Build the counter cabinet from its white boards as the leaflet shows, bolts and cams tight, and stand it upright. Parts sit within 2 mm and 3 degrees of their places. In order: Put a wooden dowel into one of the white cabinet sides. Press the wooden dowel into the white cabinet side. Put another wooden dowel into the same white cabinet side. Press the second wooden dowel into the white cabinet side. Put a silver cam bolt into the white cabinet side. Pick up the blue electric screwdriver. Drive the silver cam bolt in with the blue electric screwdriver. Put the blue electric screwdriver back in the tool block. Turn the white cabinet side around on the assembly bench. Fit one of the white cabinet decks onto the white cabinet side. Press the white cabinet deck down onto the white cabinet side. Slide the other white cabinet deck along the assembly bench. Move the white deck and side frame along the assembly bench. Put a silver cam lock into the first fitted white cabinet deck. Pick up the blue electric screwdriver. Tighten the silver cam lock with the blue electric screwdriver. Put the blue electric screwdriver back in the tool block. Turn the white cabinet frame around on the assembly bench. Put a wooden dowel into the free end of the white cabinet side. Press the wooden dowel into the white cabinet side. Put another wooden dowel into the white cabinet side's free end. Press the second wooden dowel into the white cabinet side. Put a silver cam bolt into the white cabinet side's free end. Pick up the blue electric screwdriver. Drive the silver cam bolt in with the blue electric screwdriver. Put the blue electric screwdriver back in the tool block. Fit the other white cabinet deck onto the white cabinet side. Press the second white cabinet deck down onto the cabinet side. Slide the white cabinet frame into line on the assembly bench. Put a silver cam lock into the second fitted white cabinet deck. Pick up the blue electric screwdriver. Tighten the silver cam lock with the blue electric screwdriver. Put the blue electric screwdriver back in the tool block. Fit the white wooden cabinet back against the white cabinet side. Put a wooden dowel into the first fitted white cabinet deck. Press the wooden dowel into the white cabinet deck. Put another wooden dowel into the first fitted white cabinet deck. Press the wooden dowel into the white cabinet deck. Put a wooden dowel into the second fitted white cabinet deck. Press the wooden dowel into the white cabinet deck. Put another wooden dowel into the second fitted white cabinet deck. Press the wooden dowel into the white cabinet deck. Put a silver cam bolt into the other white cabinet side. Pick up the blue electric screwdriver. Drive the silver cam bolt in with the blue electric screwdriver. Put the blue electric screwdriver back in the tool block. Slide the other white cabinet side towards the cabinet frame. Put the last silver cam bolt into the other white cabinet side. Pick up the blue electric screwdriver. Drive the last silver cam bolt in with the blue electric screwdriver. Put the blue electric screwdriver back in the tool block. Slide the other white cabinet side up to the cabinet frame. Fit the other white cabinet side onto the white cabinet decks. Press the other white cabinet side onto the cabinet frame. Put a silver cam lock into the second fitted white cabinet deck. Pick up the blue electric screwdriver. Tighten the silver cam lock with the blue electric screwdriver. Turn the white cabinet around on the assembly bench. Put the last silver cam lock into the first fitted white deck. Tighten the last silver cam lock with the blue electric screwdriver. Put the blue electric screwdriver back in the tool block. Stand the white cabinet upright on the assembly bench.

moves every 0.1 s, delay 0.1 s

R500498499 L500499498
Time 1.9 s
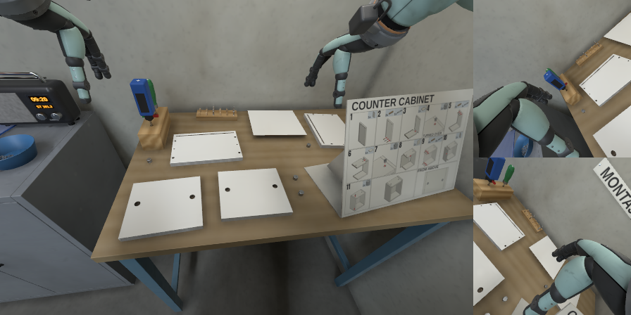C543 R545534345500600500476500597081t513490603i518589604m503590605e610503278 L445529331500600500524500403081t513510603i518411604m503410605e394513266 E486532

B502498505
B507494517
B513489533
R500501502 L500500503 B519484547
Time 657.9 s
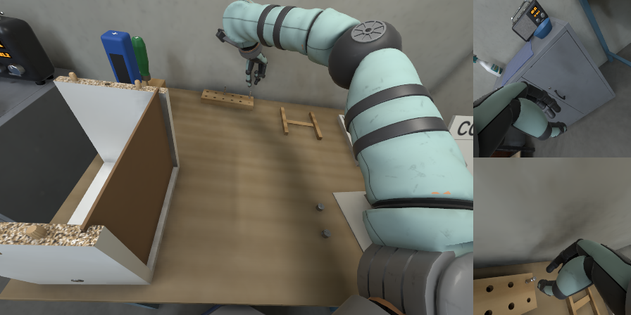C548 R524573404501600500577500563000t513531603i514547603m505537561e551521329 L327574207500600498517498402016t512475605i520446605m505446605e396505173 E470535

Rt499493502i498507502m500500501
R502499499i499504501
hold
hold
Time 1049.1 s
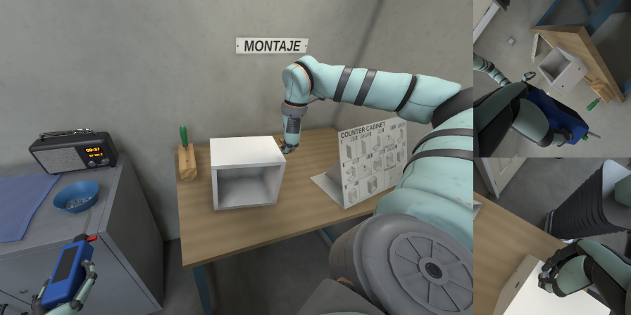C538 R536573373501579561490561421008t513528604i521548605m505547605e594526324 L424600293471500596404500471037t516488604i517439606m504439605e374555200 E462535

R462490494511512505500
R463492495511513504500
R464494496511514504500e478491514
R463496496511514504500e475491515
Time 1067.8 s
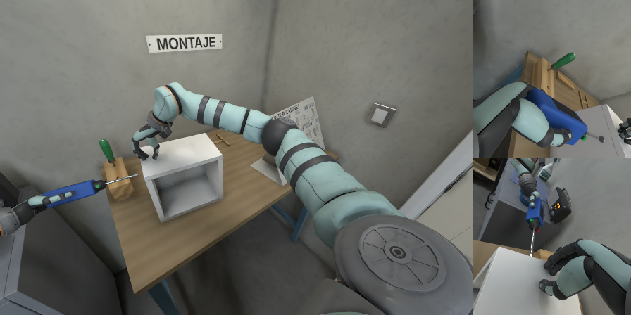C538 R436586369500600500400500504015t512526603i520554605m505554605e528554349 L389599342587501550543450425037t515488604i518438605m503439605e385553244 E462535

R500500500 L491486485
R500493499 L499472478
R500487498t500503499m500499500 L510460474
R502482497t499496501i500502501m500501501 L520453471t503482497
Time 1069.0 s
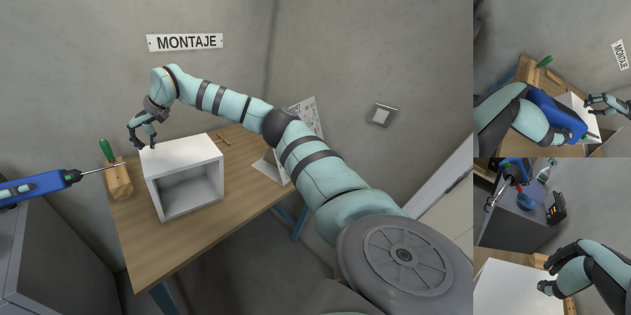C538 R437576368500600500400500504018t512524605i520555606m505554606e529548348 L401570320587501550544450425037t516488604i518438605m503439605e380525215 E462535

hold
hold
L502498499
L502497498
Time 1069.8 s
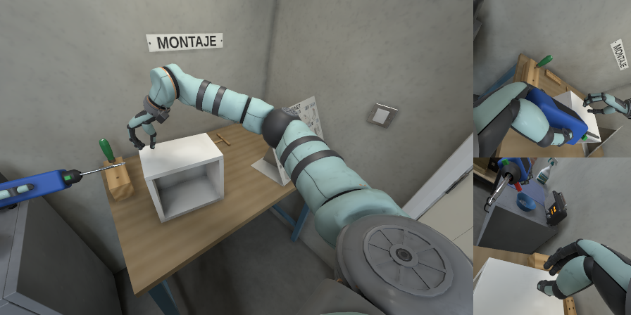C538 R437576368500600500400500504018t512524605i520555606m505554606e529548348 L402569320587501550543450425037t516488604i518438605m503439605e380524214 E462535

B500500499
B500500494
Lt503482497i499515497 B501499486
R502499499 B502498477
B503498468
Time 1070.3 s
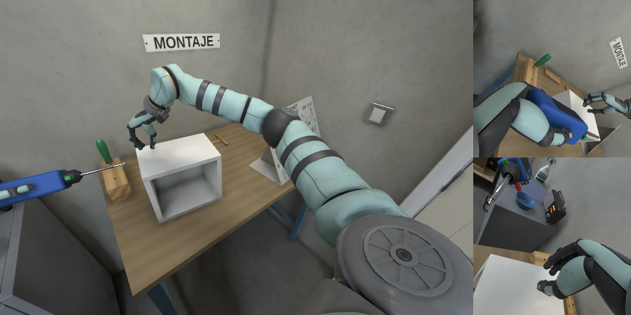C538 R437575368500600500400500504018t512524605i520555606m505554606e530548348 L402569320587500550543450425037t516488604i517438605m503439605e380524217 E462535

B503498459
B504497451
B504496444
B505495438
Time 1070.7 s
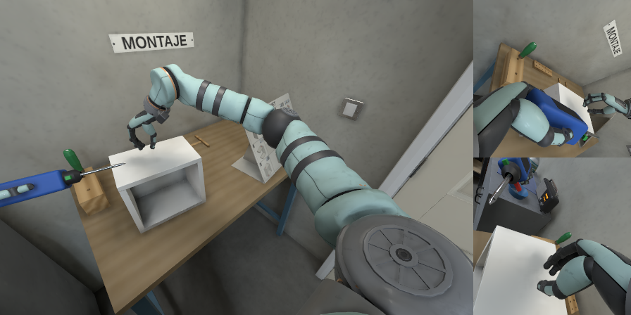C538 R437576368500600500400500504018t512524605i520555606m505554606e532548348 L402569320587501550543450425037t517488604i517438606m503439605e380524218 E462535

B505495432
B505495428
B505495424
B506495422
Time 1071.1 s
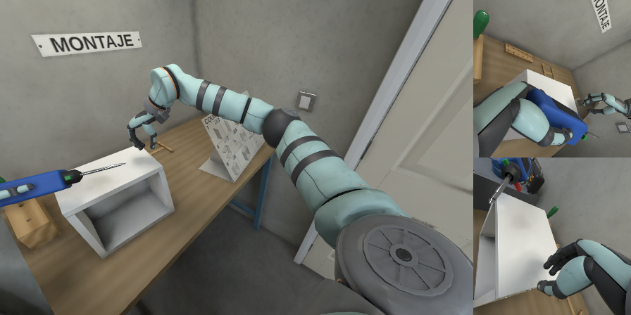C538 R437576368500600500400500504018t512524605i520555606m505554606e533548347 L402569320587501550543450425037t517488604i517438606m503439605e379524218 E462535

B506495420
B506494420
B506494420
B506495422
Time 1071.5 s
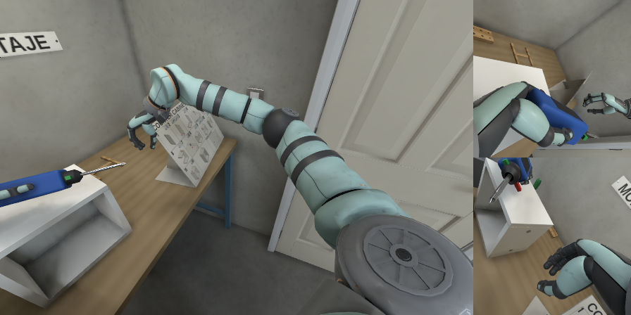C538 R437576368500600500400500504018t512524605i520555606m505554606e533548348 L402569320587501550543450425037t517488604i517438606m503439605e380524219 E462535

B505495425
B505495429
B505496434
B505496441
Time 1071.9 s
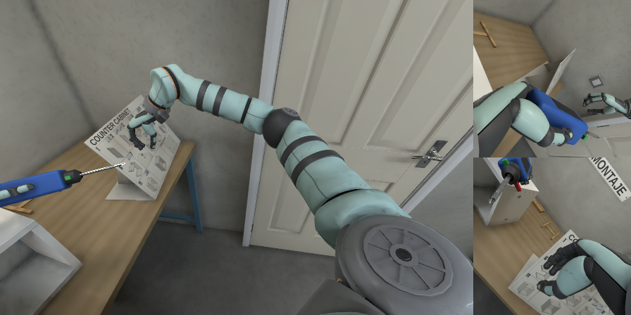C538 R437576368500600500400500504018t512524605i520555606m505554606e532548347 L402569319587501550543450425037t517488604i517438606m503439605e379524217 E462535

B504496448
B503497455
B503498462
B502498471
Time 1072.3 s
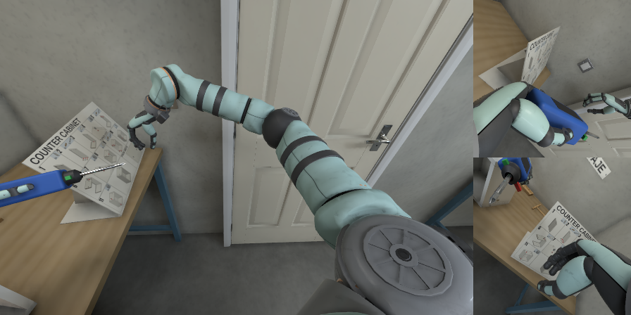C538 R437576368500600500400500504018t512524605i520555606m505554606e530548347 L402569319587501550543450425037t517488604i517438606m503439605e379524216 E462535

B501498480
B501499490
hold
hold
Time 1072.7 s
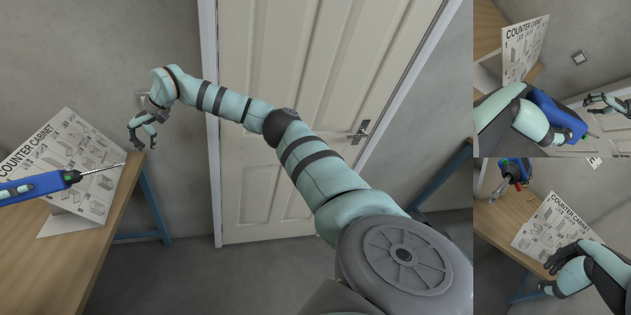C538 R437576368500600500400500504018t512524605i520555606m505554606e528548348 L402569319587501550543450425037t517488604i517438606m503439605e379524214 E462535

hold
hold
hold
Lt501482497m501508497
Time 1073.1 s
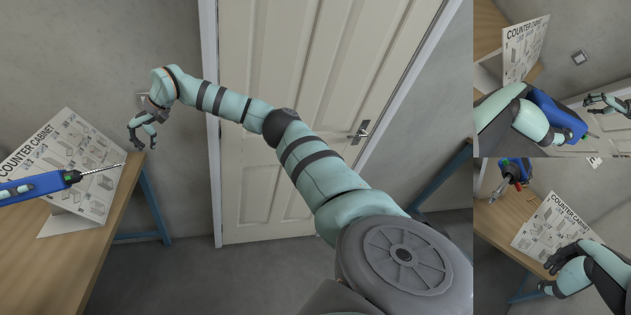C538 R437576368500600500400500504018t512524605i520555606m505554606e529548348 L402569320587501550543450425037t517488604i517438606m503439605e380524214 E462535

hold
hold
E501500
E513500
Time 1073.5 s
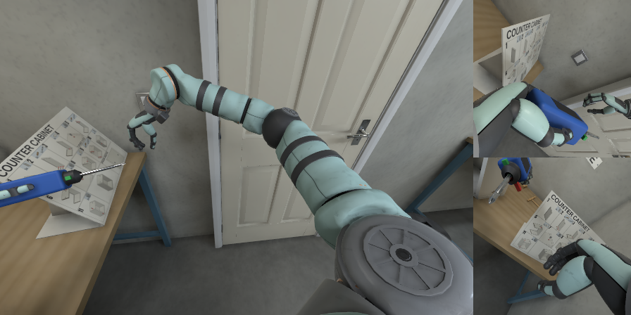C538 R437576368500600500400500505018t512524605i520555606m505554606e529548348 L402569320587501550543450425037t516488604i517438606m503439605e380524214 E462535

E536500
E566500
E597500
E623500
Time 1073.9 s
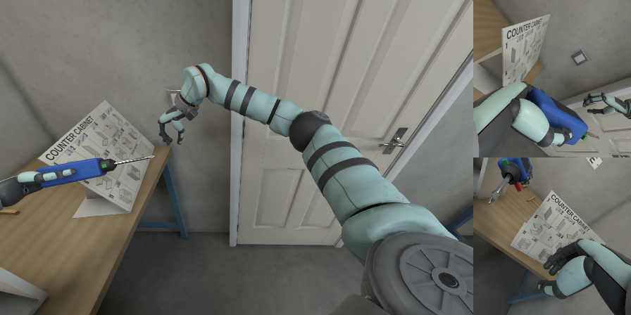C538 R470576379500600500404500528018t512524605i520555606m505554606e555548338 L425569340596501528525450417037t516488604i517438606m503439605e379524243 E476535

E643500
E656500
E661500
E658500
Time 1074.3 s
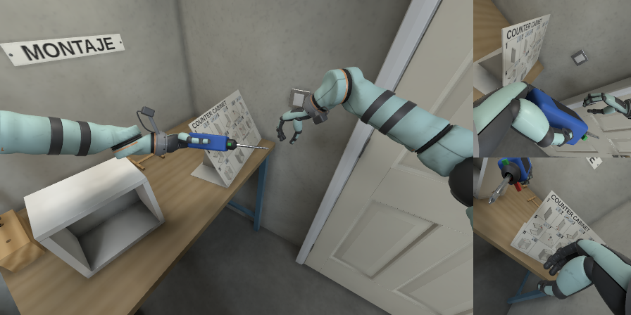C539 R564576367500600500440500580018t512524605i520555606m505554606e607548284 L505569364593501464469450419037t516488604i517438606m503439605e409524315 E513535

E646500
E626500
E600500
E568500
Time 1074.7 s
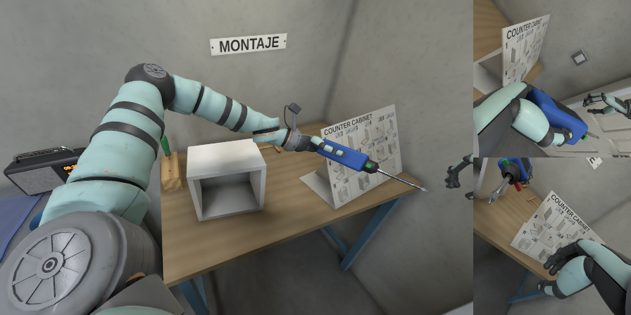C538 R628576309500600500494500600018t512524605i520555606m505554606e617548216 L576570340558501419430450449037t516488604i517438606m503439605e469525351 E547535

hold
hold
hold
hold
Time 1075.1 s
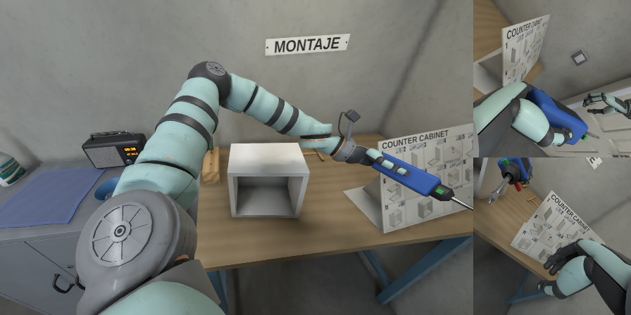C537 R636576293500600500507500600018t512524605i520555606m505554606e614548202 L589570329548501412424450459037t516488604i517438606m503439605e484525354 E554535

hold
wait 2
L497493500494497500500
L494488501487494500500
L488486504480491500500
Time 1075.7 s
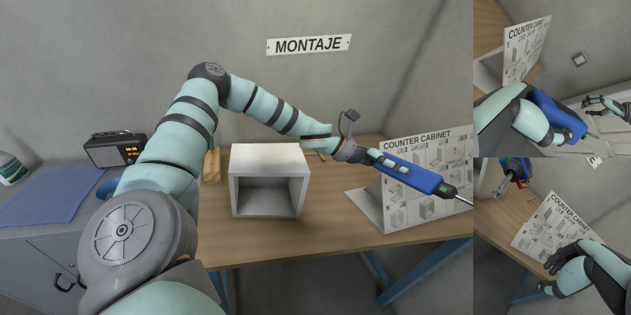C537 R636576293500600500507500600018t512524605i520555606m505554606e614548201 L588567330551493415426446460037t516488604i517438606m503439605e482526355 E554535

L482485508475489500500
L478485511473489499500
L476487512474489499500
L474489514473488500500
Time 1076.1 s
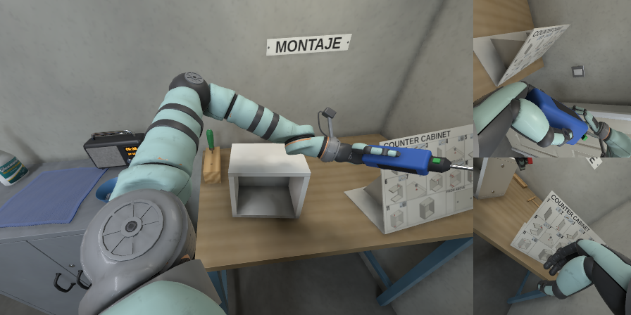C537 R636576293500600500507500600018t512524605i520555606m505554606e614548201 L580561335565463433432433472037t516488604i517438606m503439605e469531357 E554535

L473491514473488500500
L472492515474488500500
L471492515474489499500
L470492515473489499500
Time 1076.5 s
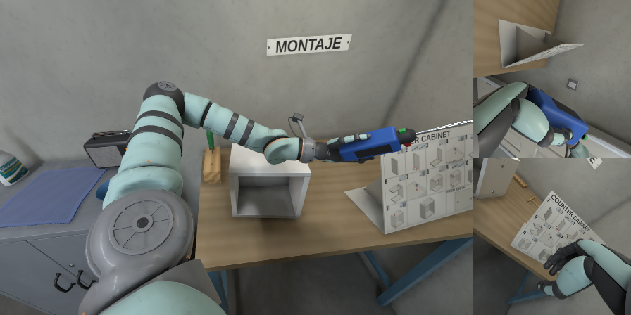C537 R636576293500600500507500600018t512524605i520555606m505554606e614548201 L568557344574442466436424489037t516488604i517438606m503439605e454534356 E554535

L470493516473488500500
L469494516474488500500
L469495516474488499500
L469495517473488499500
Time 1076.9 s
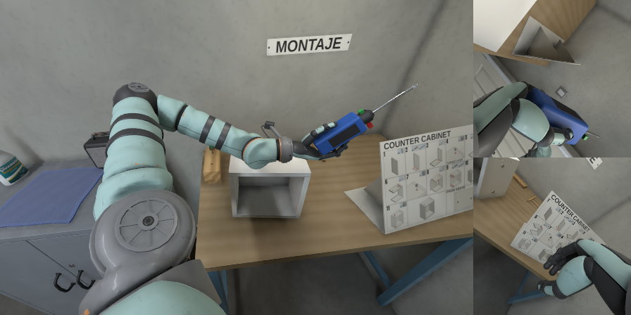C537 R637576293500600500507500600018t512524605i520555606m505554606e614548202 L555556353577436506436424508037t517488604i517438606m504439605e441532351 E554535

L470495517473489500500
L469496517474489500500
L469496518474488499500
L469496518474488499500
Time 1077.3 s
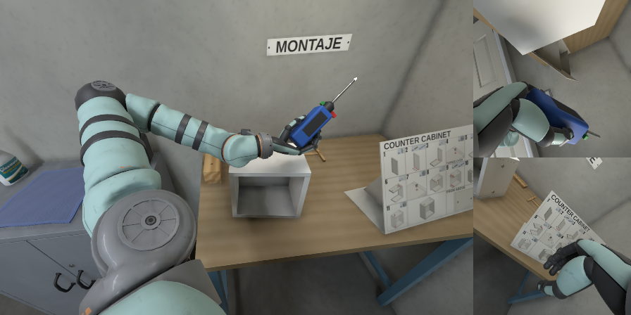C537 R637576293500600500507500600018t512524605i520555606m505554606e614548202 L541555363572447544433431527037t517488604i517438606m504439605e429529343 E554535

L469497519474488500500e475496478
L469498519474488500500
L469498519474489500500
L469498520474489500500
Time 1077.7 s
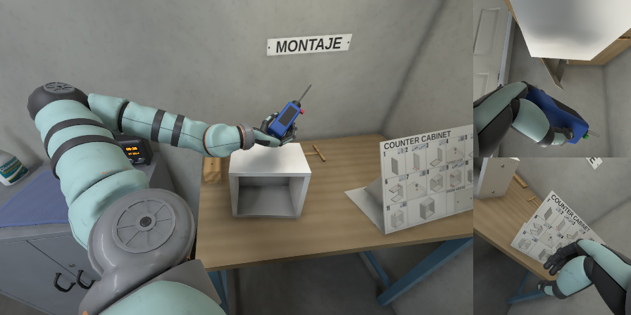C537 R637576293500600500507500600018t512524605i520555606m505554606e614548202 L527556373562471573427445540037t518488604i517438606m504439605e418527332 E554535

L469499520474488500500
L469500520474488500500
L469501521474488500500
L469502521474488500500
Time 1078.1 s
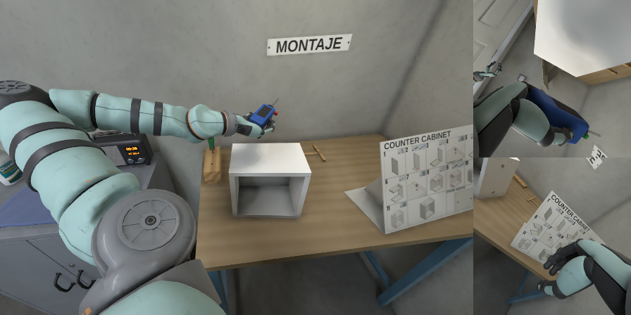C537 R637576293500600500507500600018t512524605i520555606m505554606e615548202 L513558383547505588419462545037t518488604i517438606m504439605e413522323 E554535

L470502521474488500500
L470502521474488500500
L470503521474487500500
L470504521474487500500
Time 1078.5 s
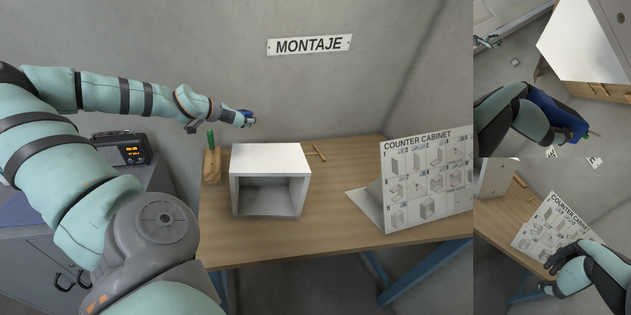C537 R637576293500600500507500600018t512524605i520555606m505554606e615548202 L500562393530541586411480541036t518488604i517438606m504439605e416511319 E554535

L471505521474488500500
L471507521474488500500
L472508521474488500500
L473509520474488500500
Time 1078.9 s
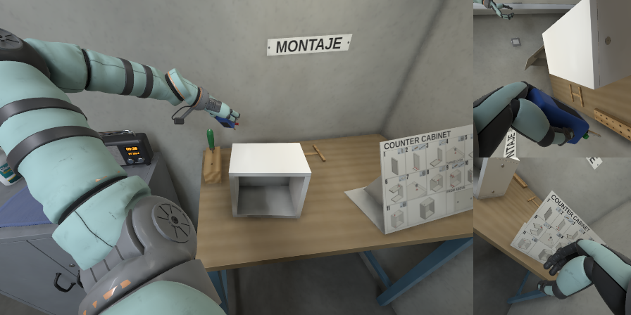C537 R637576293500600500507500600018t512524605i520555606m505554606e615548202 L487567403516573567405494530036t518488604i517438606m504439605e424506323 E554535

L474510519474488501500t499482497i501515496m499508497
L475511519474488501500
L477512518474488500500
L481513516475488500500
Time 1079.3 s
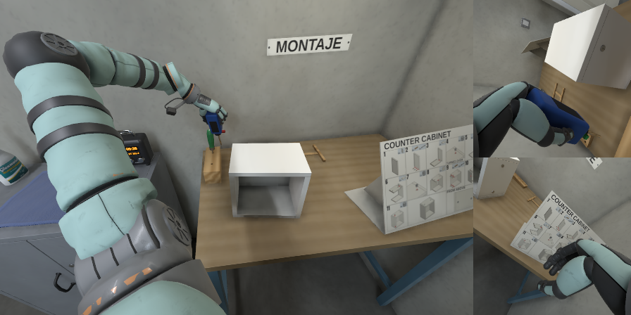C537 R637576293500600500507500600018t512524605i520555606m505554606e614548202 L476573411507594534401503513036t517488604i519439606m503439605e431512334 E554535

L484514513477489500500
L488512509482491500500
L491509505486493500500
L495506501490495500500
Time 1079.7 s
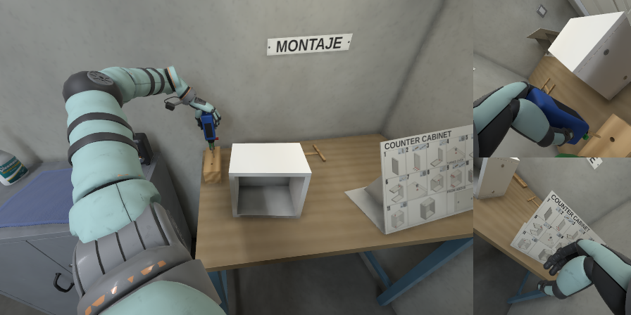C537 R637576292500600500507500600018t512524605i520555606m505554606e615548201 L470580415504600505400504498036t517488604i519439606m503439605e431528344 E554535

L498503499494497500500
L500500498497498500500
hold
hold
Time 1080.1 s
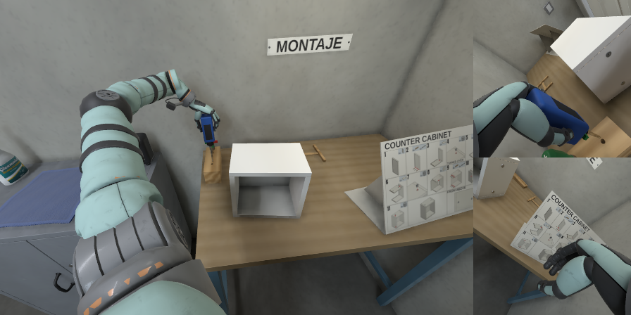C537 R637576292500600500507500600018t512524605i520555606m505554606e615548201 L470582415504600499400504494036t517488604i519439606m503439605e431534346 E554535

hold
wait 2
L500497496
hold
hold
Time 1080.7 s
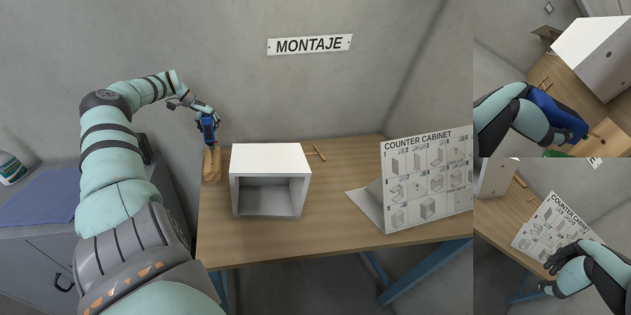C537 R637576293500600500507500600018t512524605i520555606m505554606e615548201 L470582415504600499400504494036t517488604i519439606m503439605e431534346 E554535

hold
L496499496502500500500
L493502495503500500500
hold
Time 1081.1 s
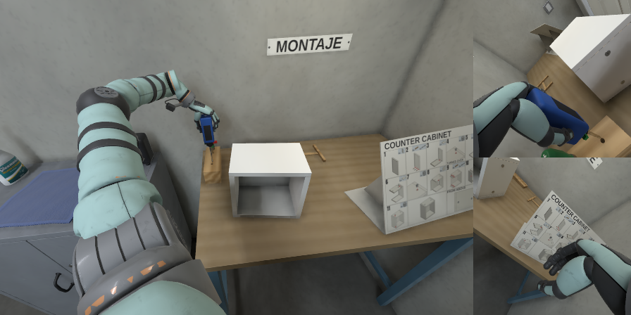C537 R637576292500600500507500600018t512524605i520555606m505554606e615548201 L468583415504600501400504494036t517488604i519439606m503439605e431531344 E554535

L498498496501500500500
hold
hold
L499498498
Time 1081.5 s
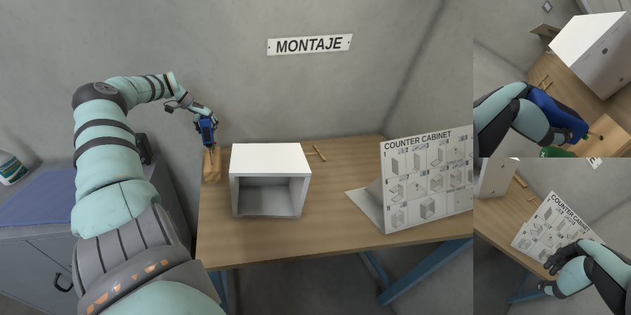C537 R637576293500600500507500600018t512524605i520555606m505554606e615548201 L468583415504600502400504494036t517488604i519439606m503439605e431530344 E554535

L499499498
L499500497
L499500497
L500501497
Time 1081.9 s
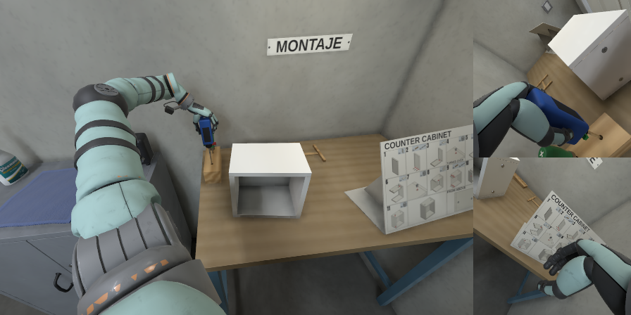C537 R637576293500600500507500600018t512524605i520555606m505554606e615548201 L468585415504600502400504494036t517488604i519439606m503439605e431531344 E554535

L500501497
L500501497
L499501497
hold
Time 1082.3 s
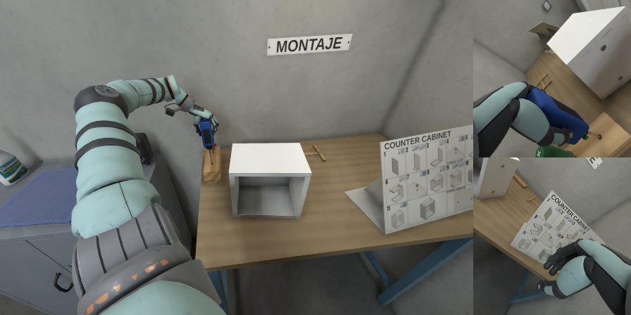C537 R637576293500600500507500600018t512524605i520555606m505554606e615548201 L468586415504600502400504494036t517488604i519439606m503439605e430531345 E554535

hold
hold
L500506497
L500515497
L499521497
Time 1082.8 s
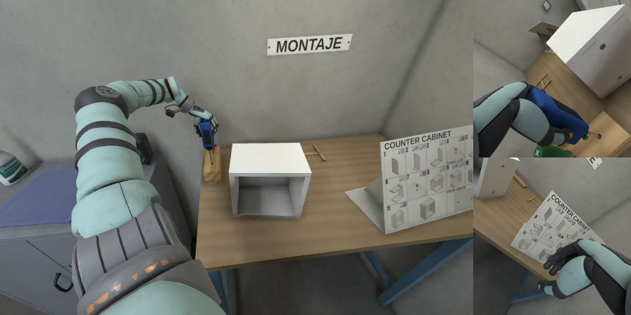C537 R637576293500600500507500600018t512524605i520555606m505554606e615548202 L468588415504600502400504494036t517488604i519439605m503440605e430532345 E554535

L498530499t498481497i499514497m501506499
L499534503
L499522502
L499509498
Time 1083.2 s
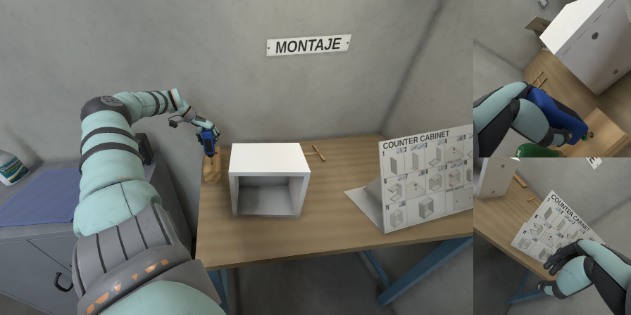C537 R637576293500600500507500600018t512524605i520555606m505554606e614548201 L468599415504600502400504494037t515488604i518439606m503439605e429539346 E554535

hold
hold
Li499515496m500508497
L499498499
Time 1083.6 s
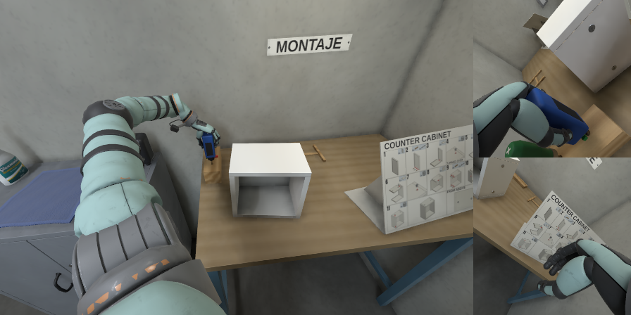C537 R637576293500600500507500600018t512524605i520555606m505554606e615548202 L468601415504600502400504494037t515488604i518438606m503439606e429539347 E554535

hold
L499498498t500491499i500507499m500504499
Lt499500500i501500500m500500501
Lt500501500i500499500m500499500
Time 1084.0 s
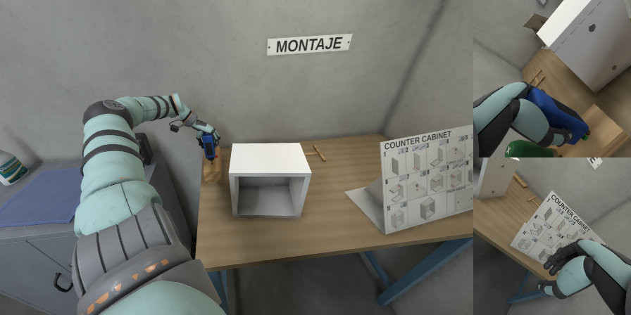C537 R637576293500600500507500600018t512524605i520555606m505554606e615548201 L468601415504600502400504494037t516488604i518438606m503439605e429539346 E554535

Lt500502500i500499500m500498500
Lt500502500i500498500m500498500
Lt500502500i500498500m500497500
Lt499508500i500489499m500490499
Lt498512500i500484499m500487500
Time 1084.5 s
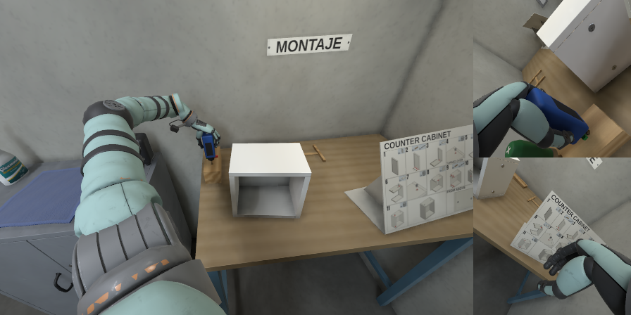C537 R637576293500600500507500600018t512524605i520555606m505554606e615548202 L468601415504600502400504494044t515492604i518435606m503435606e429539346 E554535

Lt497512500i499484499
Lt498505500i499491499m500494500
Lt499500500i500501500
Li500503500m500500499
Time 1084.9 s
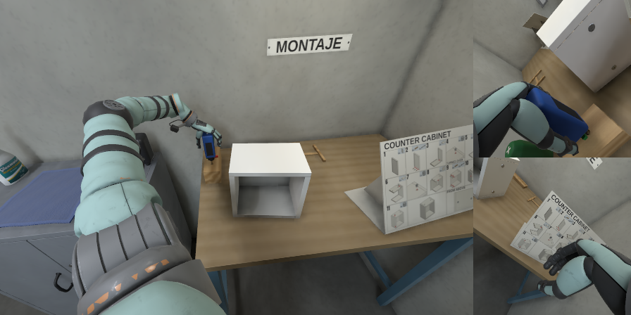C537 R637576293500600500507500600018t512524605i520555606m505554606e615548202 L468601415504600502400504494070t513503604i517418605m503423606e429539346 E554535

Lt500492501i500506501m500503499
hold
Lt500492501i500505501m500504500
Lt500495500i500504500
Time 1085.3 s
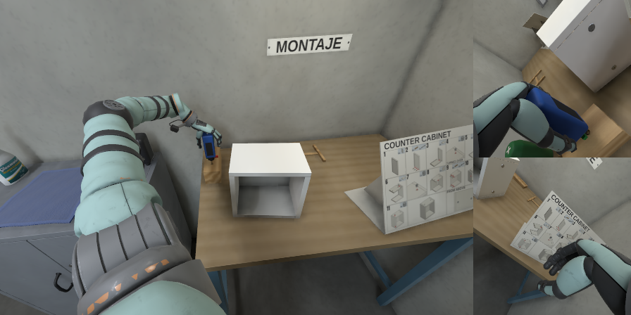C537 R637576293500600500507500600018t512524605i520555606m505554606e615548202 L468601415504600502400504494059t513497605i517424606m503426605e429539346 E554535

R500488498 L500490498i500504500
R500469498 L500474498m500502500
R499455498 L499463497t500496500m500498500
R499451498 L499460497t500505499i500496499m500495500
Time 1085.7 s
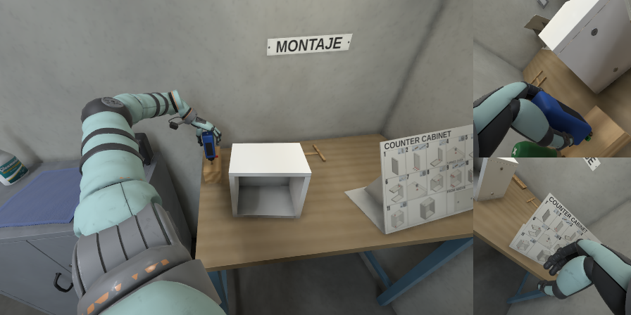C537 R637567292500600500507500600018t512524605i520555606m505554606e614542203 L468594415504600502400504494052t513493605i517428606m503428605e430534345 E554535

R499452498 L499458497i500495500
R499454499 L500454498
R500466499 L500463498t500503500
R500484498 L499482497
